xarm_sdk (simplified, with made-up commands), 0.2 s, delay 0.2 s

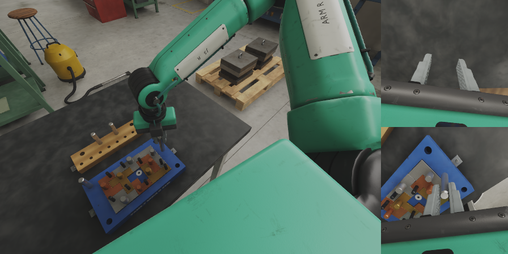R 419 -98 128, 1 1 -100, -34 -94 -1, 15. L 535 349 148, 1 0 -100, -100 0 -1, 45. Base. Camera 120 -37 572, 52 -31 -79, -50 -86 0
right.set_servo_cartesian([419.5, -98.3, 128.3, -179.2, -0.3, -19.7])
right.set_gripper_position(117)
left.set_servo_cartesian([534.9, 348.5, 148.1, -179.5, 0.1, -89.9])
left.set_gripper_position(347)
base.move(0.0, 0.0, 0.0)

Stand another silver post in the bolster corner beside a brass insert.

right.set_servo_cartesian([358.1, -116.7, 120.0, -179.4, 0.0, -19.7])
right.set_gripper_position(0)
left.set_servo_cartesian([534.8, 348.9, 147.8, -179.5, 0.1, -89.9])
